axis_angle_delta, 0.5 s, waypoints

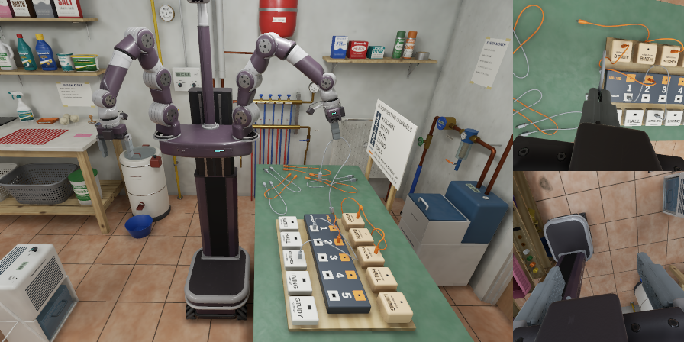R 285 -325 319, 0 0 -100, 0 -100 0, 94. L 221 570 382, 14 27 -95, 99 -7 12, 3. Base. Camera 1330 242 823, -88 0 -48, -1 100 1

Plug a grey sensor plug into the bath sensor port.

right position: 0.0 0.1 0.0
left position: -9.7 1.2 -7.9; rotation: -0.72 0.55 -0.42 16.2; gripper: 0.0
base: 0.1 0.0 0.0
